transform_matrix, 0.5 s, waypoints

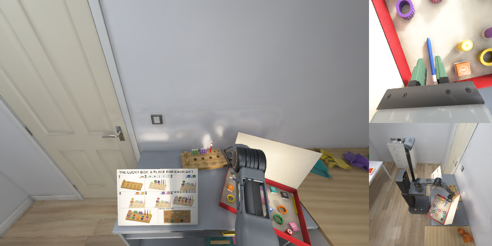R 541 -199 68, -28 -42 -86, -83 56 0, 22. Base. Camera 29 167 808, 85 1 -53, 1 -100 0
matrix: -0.484 -0.828 -0.284 0.541 -0.716 0.561 -0.416 -0.199 0.504 0.002 -0.864 0.068; gripper: 0.022
base: 0.000 0.000 0.000

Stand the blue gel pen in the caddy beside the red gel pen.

matrix: -0.483 -0.828 -0.283 0.541 -0.716 0.560 -0.417 -0.199 0.504 0.001 -0.864 0.026
